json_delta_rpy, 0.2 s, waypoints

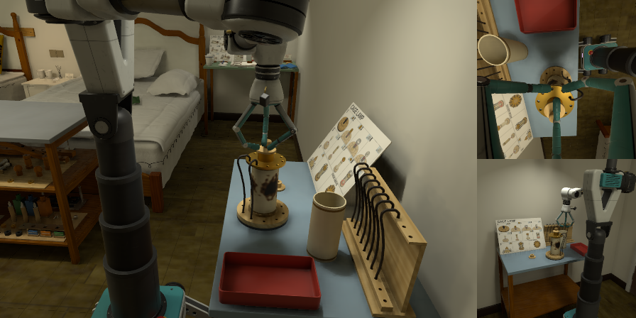R 399 -25 238, 1 0 -100, -80 59 -1, 22, tips 0 -17 167, 15 9 167, -15 9 168. Base. Camera 338 -847 601, 0 91 -42, 100 2 2

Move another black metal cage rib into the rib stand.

{"arm": {"position": {"x": -26.5, "y": 19.6, "z": -31.3}, "rotation": {"roll": 0.0, "pitch": 0.2, "yaw": 2.7}, "thumb": {"thumb_x": 0.0, "thumb_y": 0.2, "thumb_z": -0.1}, "index": {"index_x": 0.4, "index_y": 0.0, "index_z": -0.2}, "middle": {"middle_x": 0.1, "middle_y": 0.0, "middle_z": 0.1}}, "base": {"forward": -0.6, "left": 0.1, "turn_left": 0.0}}
